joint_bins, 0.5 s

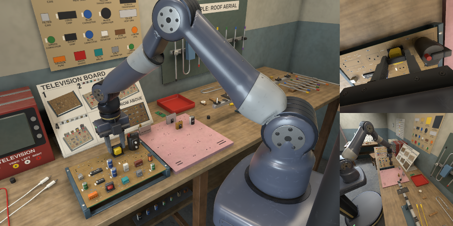R joints -14 55 71 0 54 30, 580 129 57, 0 0 -100, -28 -96 0, 40. Torso joints 525. Base. Camera -31 540 564, 57 -67 -47, -78 -63 -4

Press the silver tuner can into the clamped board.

128 120 127 128 138 128 117 128 128 128 128
